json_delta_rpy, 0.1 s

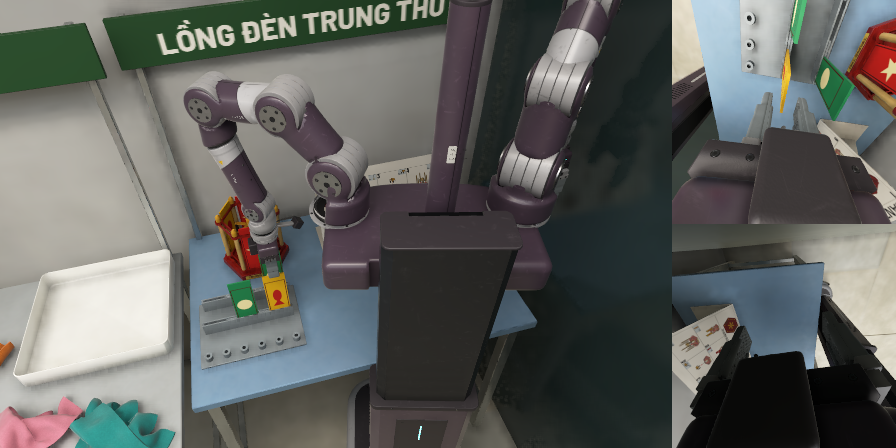R 260 -311 379, 0 0 -100, -93 -38 0, 94. L 128 382 207, 0 -1 -100, 96 27 0, 30. Base. Camera -679 137 1140, 72 6 -69, 4 -100 -5

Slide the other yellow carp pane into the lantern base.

{"right": {"position": {"x": -0.1, "y": 0.3, "z": 0.1}}, "left": {"position": {"x": 0.3, "y": 1.0, "z": -4.5}}}
